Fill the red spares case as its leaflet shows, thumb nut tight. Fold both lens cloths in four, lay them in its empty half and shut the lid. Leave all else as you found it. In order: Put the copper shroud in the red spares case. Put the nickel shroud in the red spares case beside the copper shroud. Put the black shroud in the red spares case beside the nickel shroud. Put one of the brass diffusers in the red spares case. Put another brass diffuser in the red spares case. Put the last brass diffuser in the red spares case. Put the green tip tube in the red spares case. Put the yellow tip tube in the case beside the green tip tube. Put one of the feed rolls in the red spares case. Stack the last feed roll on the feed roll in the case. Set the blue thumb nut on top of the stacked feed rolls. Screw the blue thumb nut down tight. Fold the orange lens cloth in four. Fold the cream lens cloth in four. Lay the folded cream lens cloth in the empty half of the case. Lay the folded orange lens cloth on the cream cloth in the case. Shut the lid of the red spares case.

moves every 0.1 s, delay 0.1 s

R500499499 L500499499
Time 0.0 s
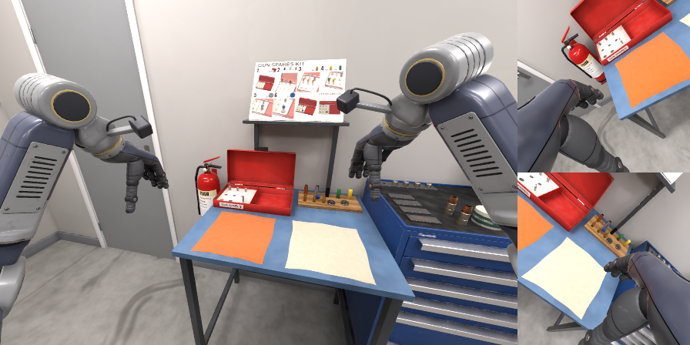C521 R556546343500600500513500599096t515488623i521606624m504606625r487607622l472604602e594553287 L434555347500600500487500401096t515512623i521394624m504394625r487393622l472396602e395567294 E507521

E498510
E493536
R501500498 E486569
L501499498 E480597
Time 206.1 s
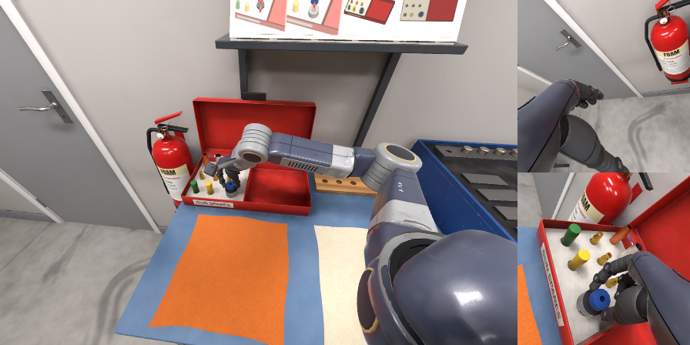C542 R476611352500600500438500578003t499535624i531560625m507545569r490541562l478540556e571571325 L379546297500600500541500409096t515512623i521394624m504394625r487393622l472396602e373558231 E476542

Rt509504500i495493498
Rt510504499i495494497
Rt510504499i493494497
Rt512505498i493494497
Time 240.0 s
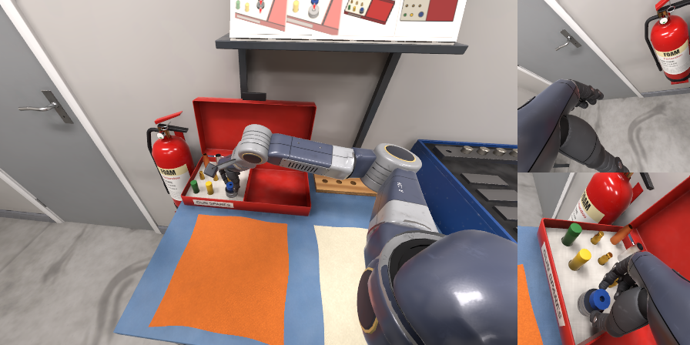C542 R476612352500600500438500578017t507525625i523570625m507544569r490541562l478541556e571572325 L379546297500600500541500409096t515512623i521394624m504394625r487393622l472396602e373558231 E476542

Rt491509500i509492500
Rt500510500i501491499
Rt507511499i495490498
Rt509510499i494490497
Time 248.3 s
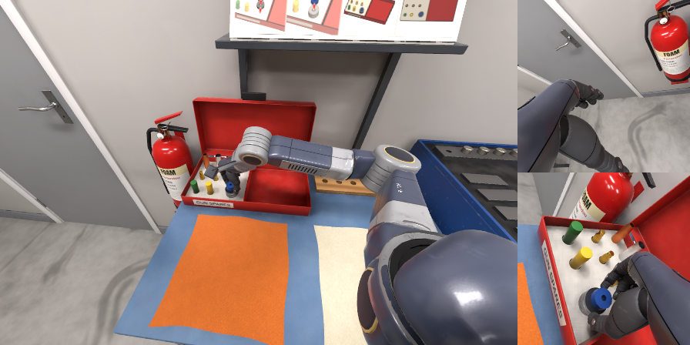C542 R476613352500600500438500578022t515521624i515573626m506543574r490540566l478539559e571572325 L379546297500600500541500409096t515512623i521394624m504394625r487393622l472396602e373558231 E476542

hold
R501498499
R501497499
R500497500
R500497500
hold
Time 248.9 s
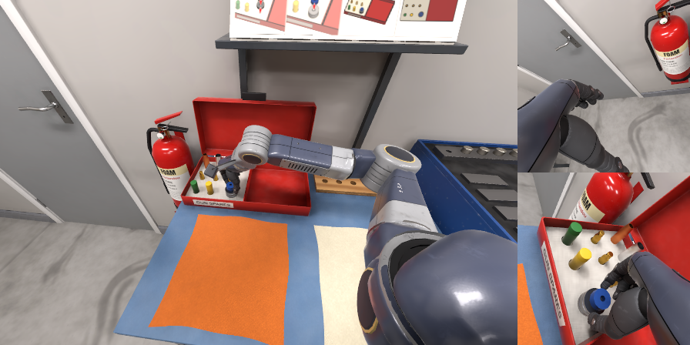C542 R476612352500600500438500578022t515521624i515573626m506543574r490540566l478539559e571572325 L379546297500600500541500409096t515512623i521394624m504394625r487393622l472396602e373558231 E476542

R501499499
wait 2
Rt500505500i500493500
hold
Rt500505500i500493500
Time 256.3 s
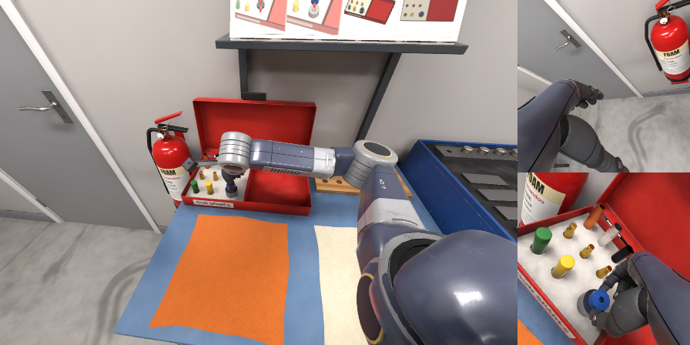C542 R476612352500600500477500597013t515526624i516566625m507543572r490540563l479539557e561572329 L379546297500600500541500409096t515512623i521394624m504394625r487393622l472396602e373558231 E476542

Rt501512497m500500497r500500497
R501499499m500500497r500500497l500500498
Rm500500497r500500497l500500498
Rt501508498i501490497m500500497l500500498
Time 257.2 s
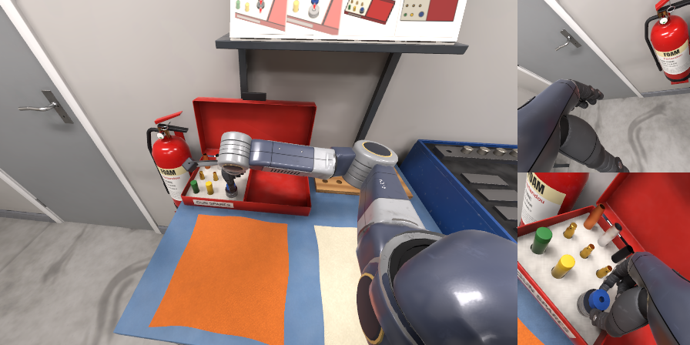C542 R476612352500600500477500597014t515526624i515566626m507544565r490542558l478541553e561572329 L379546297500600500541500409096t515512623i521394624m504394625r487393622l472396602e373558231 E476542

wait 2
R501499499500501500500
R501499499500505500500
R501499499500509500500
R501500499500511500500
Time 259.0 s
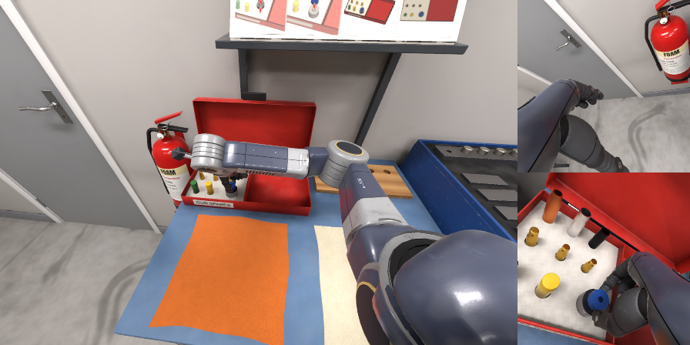C542 R477612352500600500527500596012t511527624i515564625m507544563r490543556l478541551e547573331 L379546297500600500541500409096t515512623i521394624m504394625r487393622l472396602e373558231 E476542

R501499500500504500500t509513497
R501499499500504500500
R500500499500504500500
R500500499500504500500
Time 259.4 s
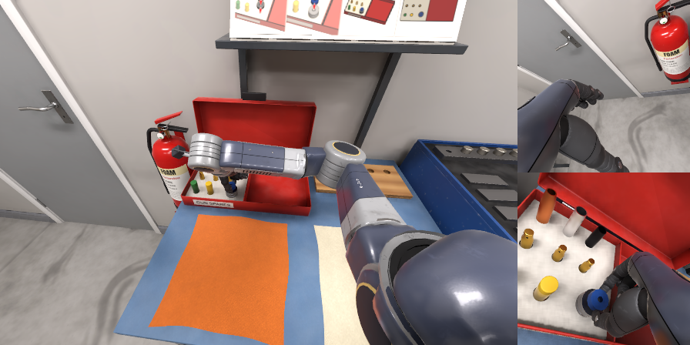C542 R477612352500600500532500595012t511527624i515564625m507544563r490543556l478541551e545573331 L379546297500600500541500409096t515512623i521394624m504394625r487393622l472396602e373558231 E476542

R501499499500504500500
R502499499500504500500
R502500499500504500500i501490498
R501500499500504500500
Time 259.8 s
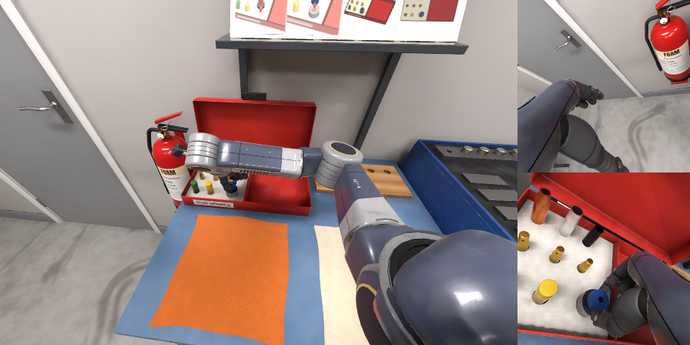C542 R477612352500600500537500593013t513527624i515564625m507544563r490543556l478541551e544573331 L379546297500600500541500409096t515512623i521394624m504394625r487393622l472396602e373558231 E476542

R501499499500504500500
R501500499500504500500
R501500500500504500500
R501500499500504500500t508513497
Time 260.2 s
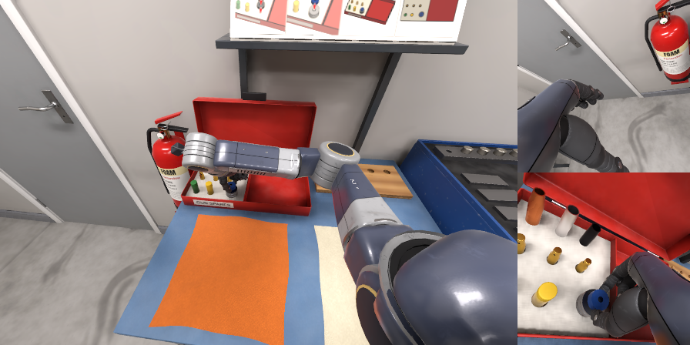C542 R477612352500600500542500591012t513527624i515564625m507544563r490543556l478541551e543574331 L379546297500600500541500409096t515512623i521394624m504394625r487393622l472396602e373558231 E476542

R501500499500504500500
R501500499500504500500
R501500499500504500500
R501500499500504500500
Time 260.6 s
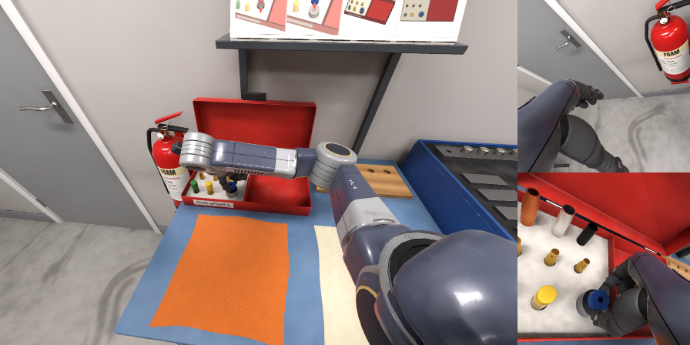C542 R477612352500600500547500588012t513527624i515565625m507544563r490543556l478541551e541574331 L379546297500600500541500409096t515512623i521394624m504394625r487393622l472396602e373558231 E476542

R502500499500505500500
R502499499500505500500
R501499500500504501500
R500499501501504501500
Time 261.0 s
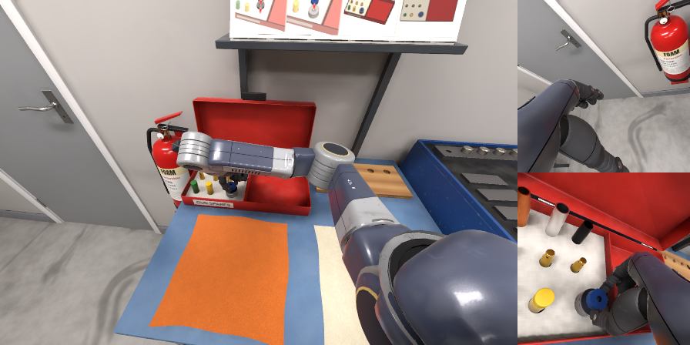C542 R477612352500600500552500585012t515527624i515564625m507544562r490543556l478541551e540574331 L379546297500600500541500409096t515512623i521394624m504394625r487393622l472396602e373558231 E476542

R501499500501504500500
R501499500500504500500
R500499500500504500500
R500499500500504500500
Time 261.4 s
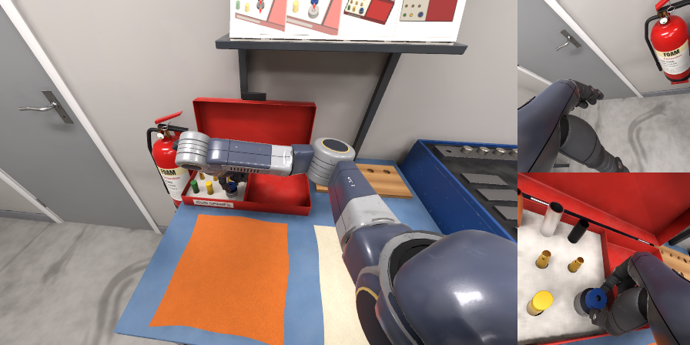C542 R477612352500600500557500582011t516528624i515563625m507544562r490543556l478541551e539570331 L379546297500600500541500409096t515512623i521394624m504394625r487393622l472396602e373558231 E476542

R500499501501507501500
R500499501501510501500
R501499500500510500500
R500498501500506500500
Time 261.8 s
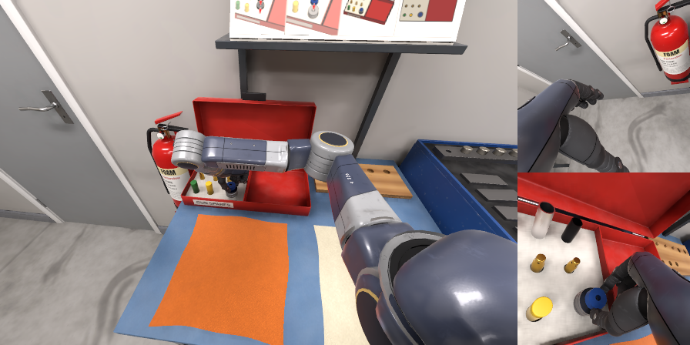C542 R478612351500600500567500575010t515528624i515563625m507544562r490543556l478541551e537566332 L379546297500600500541500409096t515512623i521394624m504394625r487393622l472396602e373558231 E476542

hold
hold
R500499501501503501500
R500499500501512501500
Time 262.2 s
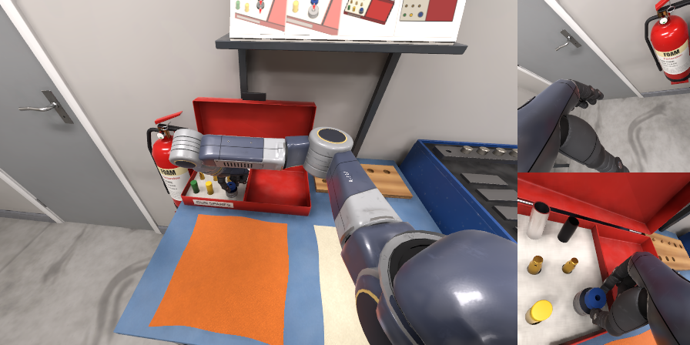C542 R477612351500600500569500572010t515528624i515563625m507544562r490543556l478541551e536565332 L379546297500600500541500409096t515512623i521394624m504394625r487393622l472396602e373558231 E476542

R501499500500520500500
R501499500500525500500
R501498500501526500500
R500498500501527500500
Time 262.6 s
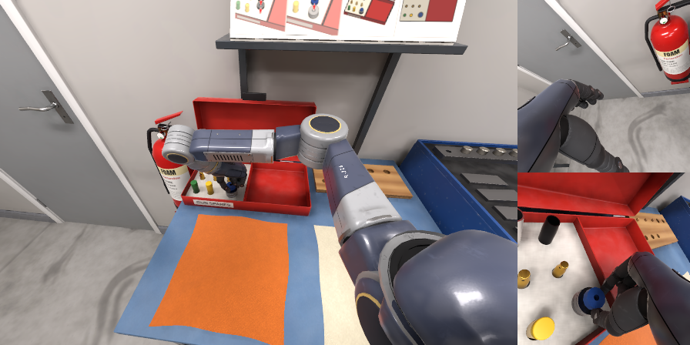C542 R478612351500600499587500550008t514529624i515562625m507544562r490543556l478541551e532557331 L379546297500600500541500409096t515512623i521394624m504394625r487393622l472396602e373558232 E476542

R501498501501527501500i501494498
R502498501501528501500t508510497
R502498502501528500500
R502498502501527500500t503510498i501492498
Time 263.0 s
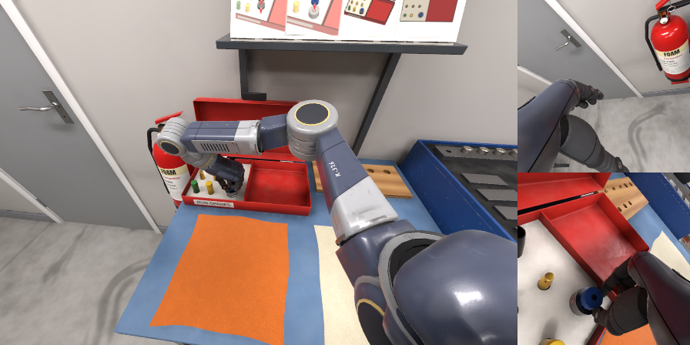C542 R478612349500600500600500508004t513532623i516558624m507544562r490543556l478541551e523548328 L379547297500600500541500409096t515512623i521394624m504394625r487393622l472396602e373558232 E476542

R502498501501526500500
R503497501501526500500t504509498i501492498
R502497502501521500500t505510498i501493498
R503498503501511501500i501494498
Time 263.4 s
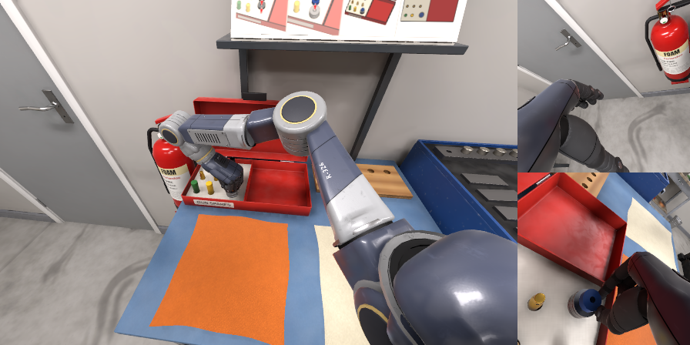C542 R477612348500600500597500476000t510534623i517554623m507544562r490543556l478541551e519545326 L379547297500600500541500409096t515512623i521394624m504394625r487393622l472396602e373558231 E476542

R503498503501504501500t506509498i501494498
R504498503t506509498i501493498
hold
R501500500500500500500t507507498i501495498m500500501r500500501
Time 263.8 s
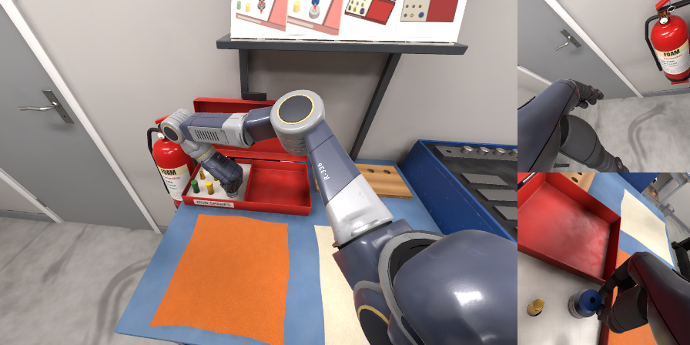C542 R477612348500600500595500470000t509538622i517553623m507544562r490543556l478541551e518544325 L379546297500600500541500409096t515512623i521394624m504394625r487393622l472396602e373558232 E476542

R501500500t506498500i500504500m499501503r500500503l501500502
Rt503485503i498514502m499499509r500498507l501497505
Rt503481503i498518502m500499507r500498505l501498507
Rt504479504r500499503
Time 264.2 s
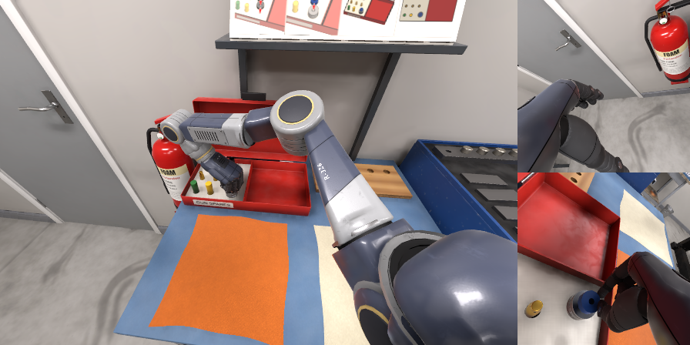C542 R477612348500600500595500470000t512540621i516561625m506544569r490541561l478539555e517544325 L379546297500600500541500409096t515512623i521394624m504394625r487393622l472396602e373558231 E476542

Rt505477504m500500502r500500502l500500503
Rt506476503m500500502r500500502l500500502
Rt507474503m500500502r500500502
Rt508480501m500500502r500500502
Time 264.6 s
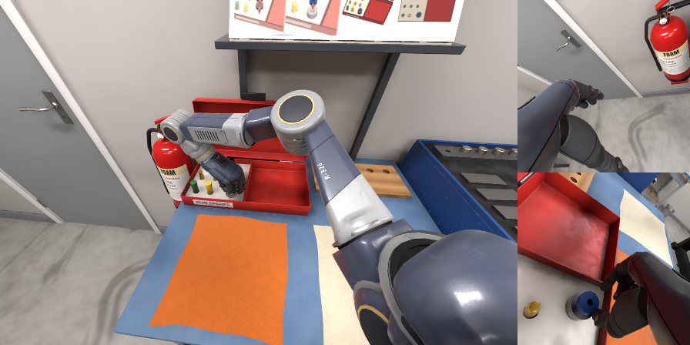C542 R477612348500600500596500470021t514521624i515571625m507543572r490541564l478539559e518544325 L378546297500600500541500409096t515512623i521394624m504394625r487393622l472396602e373558232 E476542

Rt500501500m500500502
Rt497510500
Rt497511500r500499501
Rt498507500
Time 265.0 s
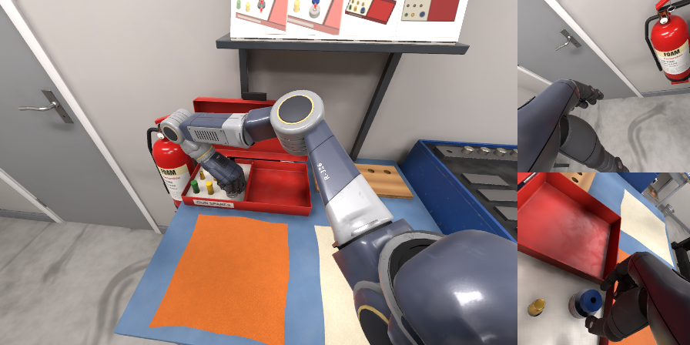C542 R477612348500600500595500470024t516518625i515571625m507543574r490541565l478539560e518544325 L379546297500600500541500409096t515512623i521394624m504394625r487393622l472396602e373558231 E476542

hold
hold
R501500500500494500500
R500500501500482500500
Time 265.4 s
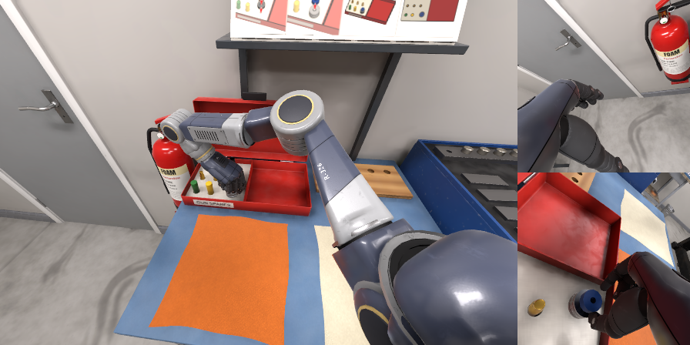C542 R477612348500600500596500471020t515522625i515571625m507543574r490540566l478539560e518544325 L379547297500600500541500409096t515512623i521394624m504394625r487393622l472396602e373558231 E476542

R498499502500473501500
R498499502500470501500
R499499501500469500500
R499499500500469500500
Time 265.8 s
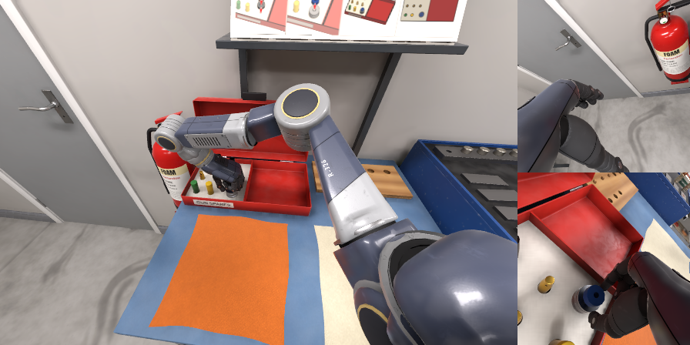C542 R476612349500600500599500517020t515522625i515571625m507543574r490540566l478539560e520540324 L379546297500600500541500409096t515512623i521394624m504394625r487393622l472396602e373558231 E476542

R501500499500500500500
hold
R501500500
hold
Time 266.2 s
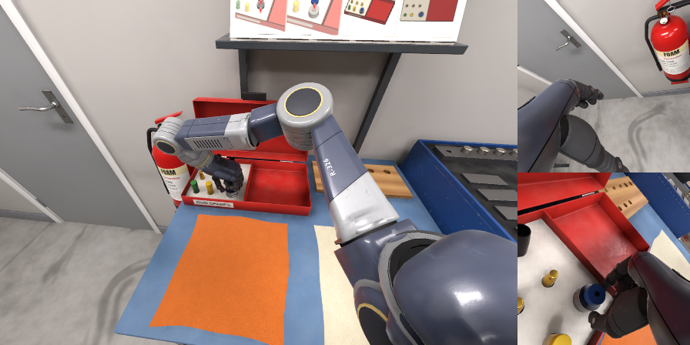C542 R476612349500600500599500517020t515522625i515571625m507543574r490540566l478539560e520541325 L379547297500600500541500409096t515512623i521394624m504394625r487393622l472396602e373558231 E476542

hold
hold
hold
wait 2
R501500500500493500500
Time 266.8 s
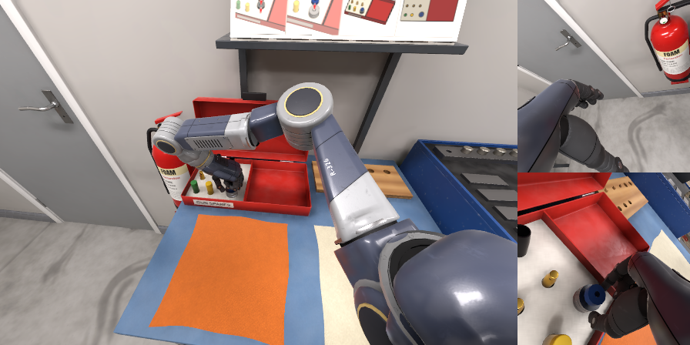C542 R476612349500600500599500517020t515522625i515571625m507543574r490540566l478539560e520541325 L379546297500600500541500409096t515512623i521394624m504394625r487393622l472396602e373558231 E476542

R501499500500482500500
R500499500500474500500
R500499500500471500500
R500499500500470501500
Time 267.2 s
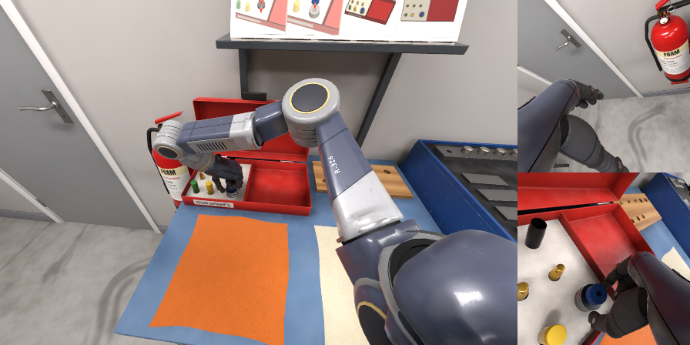C542 R476612350500600499592500539020t515522625i515571625m507543574r490540566l478539560e523539325 L379546297500600500541500409096t515512623i521394624m504394625r487393622l472396602e373558231 E476542

R500500500500470501500
R501500500500500500500
Ri500497500
Ri500498500
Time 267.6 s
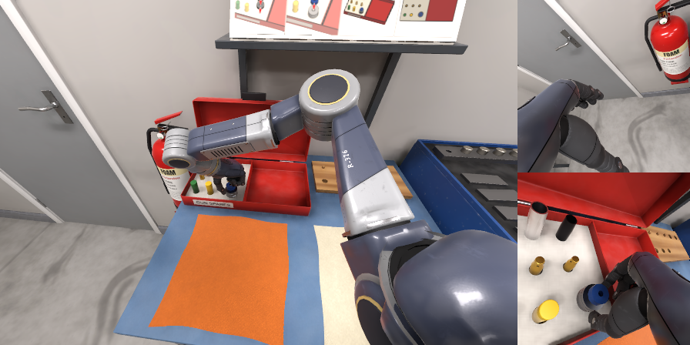C542 R475612350500600499578500563020t515522625i515572625m507543574r490540566l478539560e527537325 L379546297500600500541500409096t515512623i521394624m504394625r487393622l472396602e373558231 E476542

hold
Ri501497500
Ri501496500
hold
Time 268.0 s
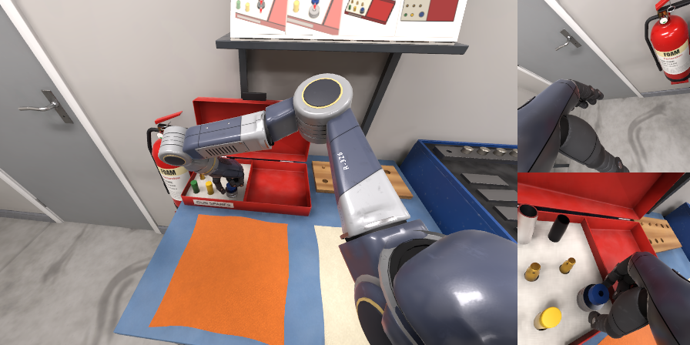C542 R475612350500600499581500559020t515522625i515573626m507543574r490540566l478539560e527538325 L379546297500600500541500409096t515512623i521394624m504394625r487393622l472396602e373558231 E476542

hold
hold
R501499499i500496499
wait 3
Re502513505
Re505524509
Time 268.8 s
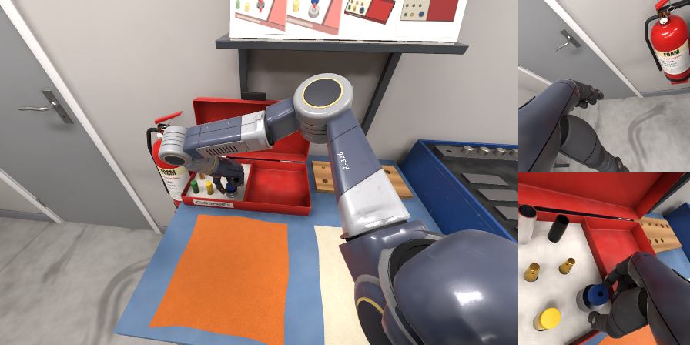C542 R476612350500600499581500559020t515523625i515571625m507543574r490540566l478539560e527538325 L379546297500600500541500409096t515512623i521394624m504394625r487393622l472396602e373558231 E476542

Re506528509
Re505530508
Ri500495499e504532507
Re501523504
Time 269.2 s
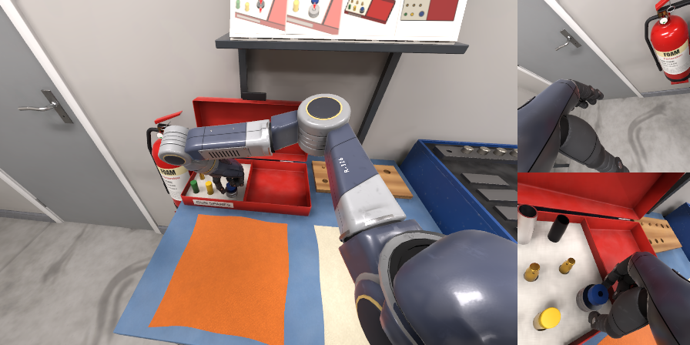C542 R475612350500600499581500559020t515523625i515572625m507543574r490540566l478539560e530549329 L379546297500600500541500409096t515512623i521394624m504394625r487393622l472396602e373558231 E476542

hold
hold
hold
R500499499500494500500
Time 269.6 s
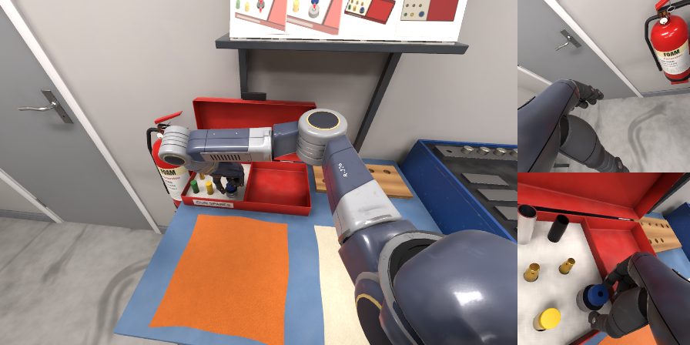C542 R476612350500600499581500559020t515523625i515571625m507543574r490540566l478539560e530554330 L379546297500600500541500409096t515512623i521394624m504394625r487393622l472396602e373558231 E476542

R500499499500482500500
R500499499500474500500
R499499499500472500500i501495500
R498500500500472501500
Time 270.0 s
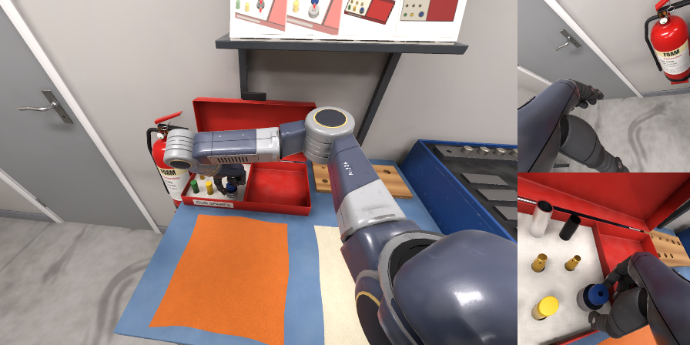C542 R476612350501600499566500575020t515523625i514572625m507543574r490540566l478539560e534553330 L379546297500600500541500409096t515512623i521394624m504394625r487393622l472396602e373558231 E476542

R497500500500472501500i502494499
R500499499500510500500
hold
Ri501493499
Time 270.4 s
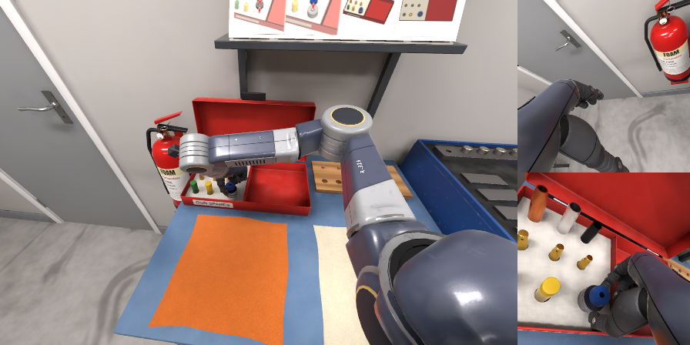C542 R475612350501600499550501586020t515523625i515572626m507543574r490540566l478539560e538554331 L378546297500600500541500409096t515512623i521394624m504394625r487393622l472396602e372558231 E476542

hold
R501500497500500500500
R500500498500501500500t500491500i500502499e496494499
R499500498500503500500t500490500i500505499e496493499
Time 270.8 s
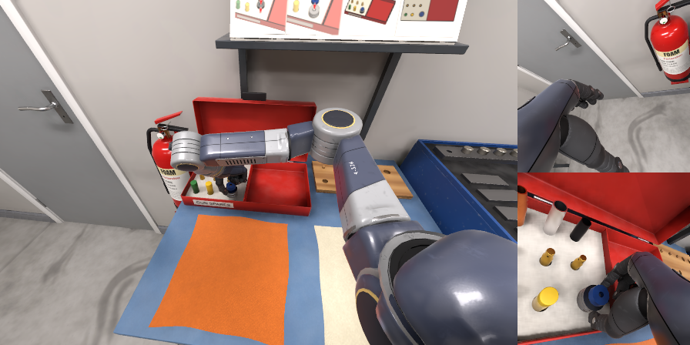C542 R476612350501600499557500582020t515523625i516572626m507543574r490540566l478539560e537554331 L379546297500600500541500409096t515512623i521394624m504394625r487393622l472396602e373558231 E476542

R500499498500504500500i500506500e496495499
R501499499500504500500i500505500e497496499
R501499500500504500500i500504500e496496499
R501500500500504500500e496496499
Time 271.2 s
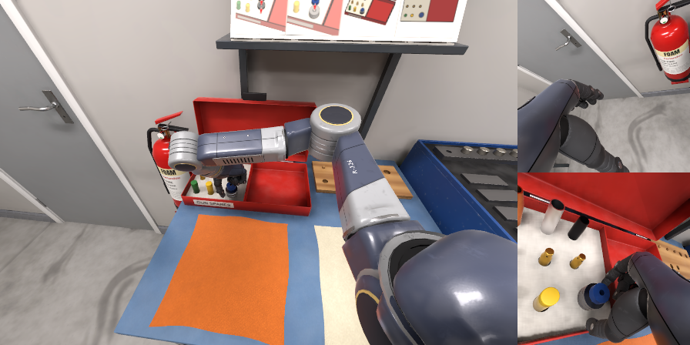C542 R476612350501600499561500579033t515513625i516578625m507543574r490540566l478539560e536552330 L379547297500600500541500409096t515512623i521394624m504394625r487393622l472396602e373558231 E476542

R502500500500504500500e496496499
R501499499500504500500e495494498
R501499499500504500500e494494498
R501499500500503500500
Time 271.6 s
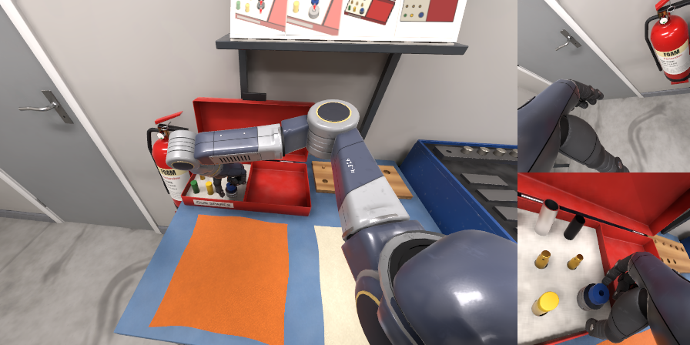C542 R476612350501600499566500575034t515513625i516581625m507543574r490540566l478539560e534549330 L379546297500600500541500409096t515512623i521394624m504394625r487393622l472396602e373558231 E476542

hold
hold
hold
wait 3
R501499500500495500500
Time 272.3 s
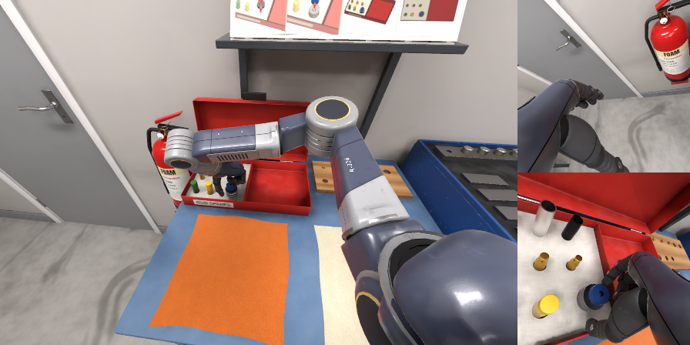C542 R476612350501600498568500574034t515513625i516581625m507543574r490540566l478539560e533548329 L379546297500600500541500409096t515512623i521394624m504394625r487393622l472396602e373558231 E476542

R501499500500483500500
R500499500500474500500
R500500499500470501500
R501500499500470501500
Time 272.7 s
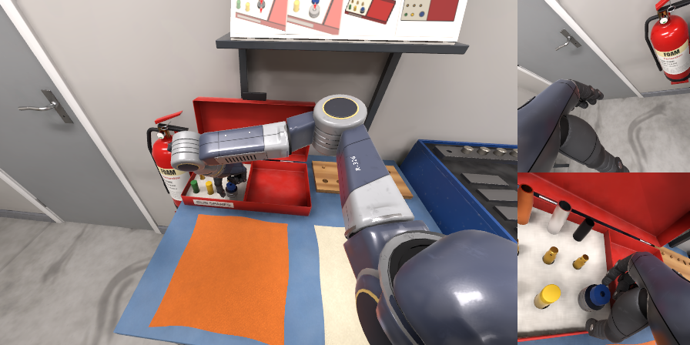C542 R475612350502600499550500587034t515513625i516581625m507543574r490540566l478539560e538547330 L379546297500600500541500409096t515512623i521394624m504394625r487393622l472396602e373558231 E476542

R501499499500471500500
R501500499500500500500
R501500499
hold
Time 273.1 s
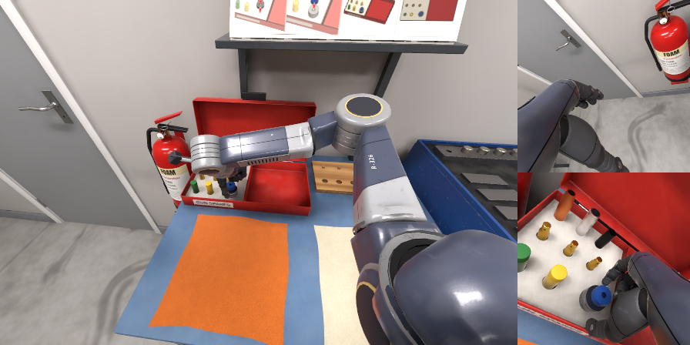C542 R475612350502600499527501596034t515513625i516581625m507543574r490540566l478539560e544548330 L379546297500600500541500409096t515512623i521394624m504394625r487393622l472396602e373558231 E476542

hold
hold
hold
hold
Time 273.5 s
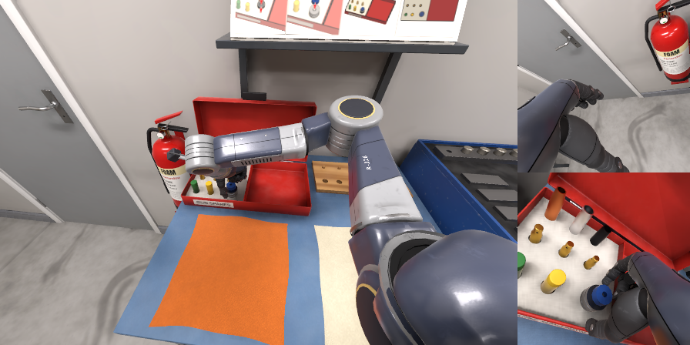C542 R475612350502600499528501596034t515513625i516581625m507543574r490540566l478539560e544548330 L379546297500600500541500409096t515512623i521394624m504394625r487393622l472396602e373558231 E476542

hold
hold
Re500510502
Re501525504
Re503538505
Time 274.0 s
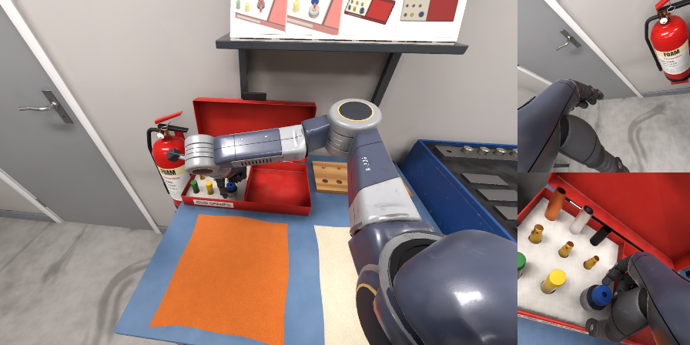C542 R475612350502600499528501596034t515513625i516581625m507543574r490540566l478539560e545553331 L379546297500600500541500409096t515512623i521394624m504394625r487393622l472396602e373558231 E476542

Re499540503
Re497540500
Re497540499
Re495537497
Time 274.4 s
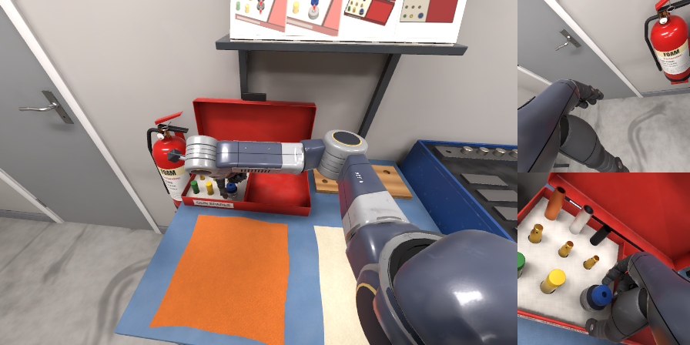C542 R475613350502600498529501596034t515513625i516581625m507543574r490540566l478539560e545567331 L379547297500600500541500409096t515512623i521394624m504394625r487393622l472396602e373559231 E476542

Re493537495
Re492529494
hold
hold
